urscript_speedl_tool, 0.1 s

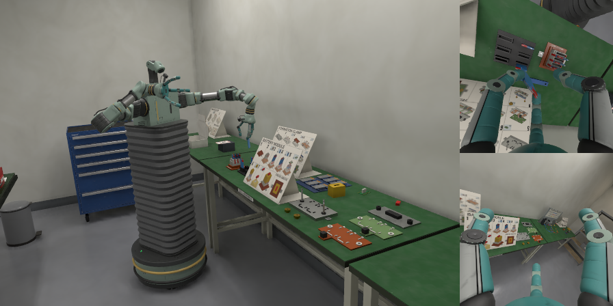R -264 116 1881, 95 7 -29, -29 -3 -96, 142, tips 0 -82 147, 71 41 147, -71 41 147. L 84 457 2296, -19 98 5, -94 -20 28, 52, tips 0 40 146, 27 -16 152, -27 -15 152. Base. Camera 1504, -1 24 97, 100 6 0

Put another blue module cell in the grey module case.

speedl(in_tool([0.000, 0.000, 0.000, 0.00, 0.00, 0.00]), a=5) # right
rq_move(0) # right
set_thumb([0.000, 0.000, 0.000]) # right
set_index([0.000, 0.000, 0.000]) # right
set_middle([0.000, 0.000, 0.000]) # right
speedl(in_tool([-0.070, 0.064, 0.034, -0.03, 0.15, -0.70]), a=5) # left
rq_move(188) # left
set_thumb([0.000, 0.000, 0.000]) # left
set_index([0.000, 0.000, 0.000]) # left
set_middle([0.000, 0.000, 0.000]) # left
set_base([0.000, 0.000, 0.00])
